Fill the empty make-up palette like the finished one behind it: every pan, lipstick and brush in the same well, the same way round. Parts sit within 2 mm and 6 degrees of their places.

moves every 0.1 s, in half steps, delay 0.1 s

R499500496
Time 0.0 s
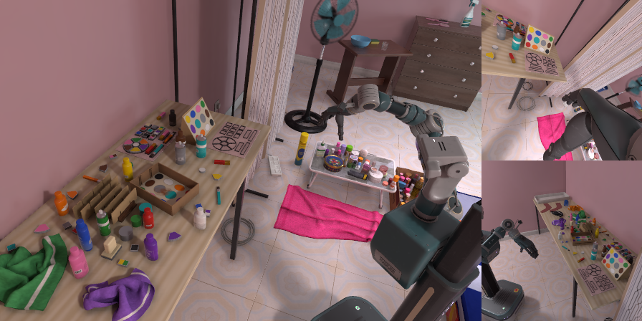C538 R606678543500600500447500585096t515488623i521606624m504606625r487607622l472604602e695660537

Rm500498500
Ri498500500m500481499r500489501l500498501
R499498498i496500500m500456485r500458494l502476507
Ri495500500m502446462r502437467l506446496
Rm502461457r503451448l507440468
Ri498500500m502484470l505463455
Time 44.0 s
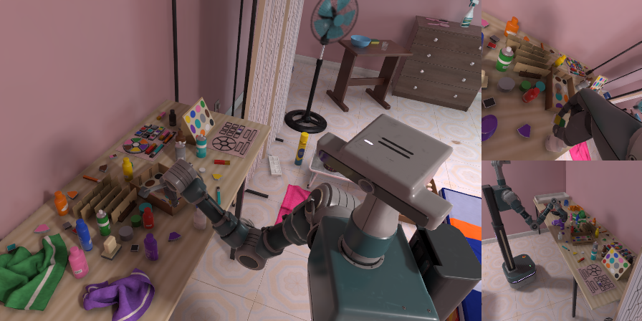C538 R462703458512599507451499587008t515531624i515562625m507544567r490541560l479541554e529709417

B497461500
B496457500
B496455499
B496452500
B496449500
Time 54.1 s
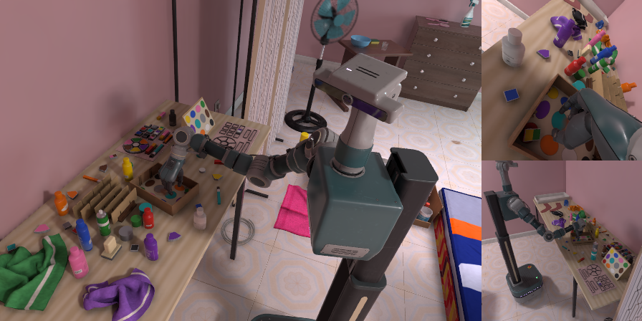C538 R456735506506599514450515415019t515524624i515572626m506544574r490540566l478539560e537698495

R506500500488464502500
R504502501488462502500
R504502501488462502500
R504502501488464502500
R504502501488466502500
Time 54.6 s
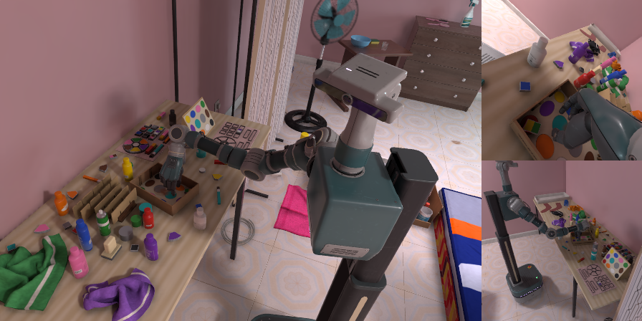C538 R456736506501600505481505402019t515524624i515572626m506544574r490540566l478539560e532692497

R504500499492478501500
hold
R503498497500498500500
hold
hold
R503496497506502494500t500502500i499495499
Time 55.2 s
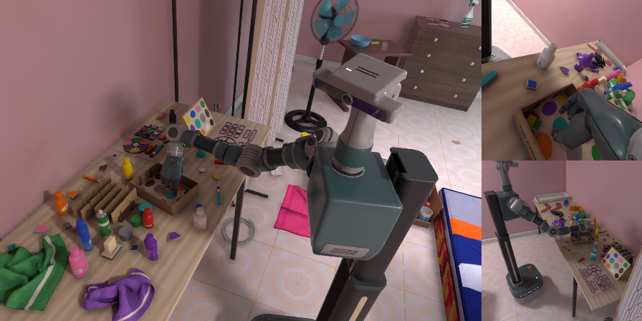C538 R457736506500600500494500400019t515524624i515572626m506544574r490540566l478539560e528689497

R504494499515502487500t500504500i500493499
R508492499518500484500i500494500
R513490500518500484500t500503500i500496500
R517490501518502485500t500503500i500496500
R518490503518502485500t500503500i501495500
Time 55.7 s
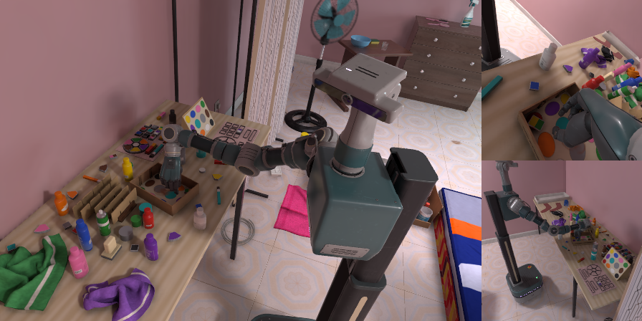C538 R458735506510599510494511401012t515528624i515565626m506544574r490540566l478539560e526687497

R520492502518502484500t500504500i501495500
R516492505516500484500t500504500i501495500
R516498505516500484500t500504500i500495500e494486506
R516502505518502484500t500504500i500495500e494486506
R516504505518502484500t500504500i500494499
